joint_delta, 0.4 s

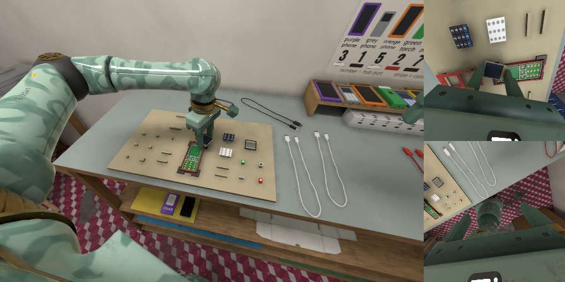R joints 143 38 -105 96 -98 121 -165, 471 -190 297, 0 0 -100, 0 -100 0, 110. L joints 102 50 -95 108 121 -103 -6, 491 233 52, 0 -1 -100, -99 11 0, 44. Torso joints 254. Base. Head 28 47. Camera 173 38 438, 60 32 -73, 47 -88 0

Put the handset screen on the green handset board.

L515561460594476529732499 B500500500 E500500
